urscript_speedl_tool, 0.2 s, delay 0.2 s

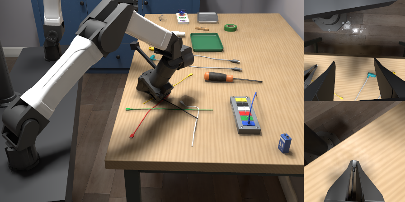R -56 555 1029, -39 84 38, 70 0 71, 9. L -160 377 1208, -11 99 0, -8 -1 100, 75. Camera 1369, -1 51 86, 100 2 0

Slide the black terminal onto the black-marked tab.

speedl(in_tool([-0.004, 0.002, 0.006, -0.02, 0.00, -0.01]), a=5) # right
rq_move(200) # right
speedl(in_tool([0.000, 0.000, 0.000, 0.00, 0.00, 0.00]), a=5) # left
rq_move(0) # left
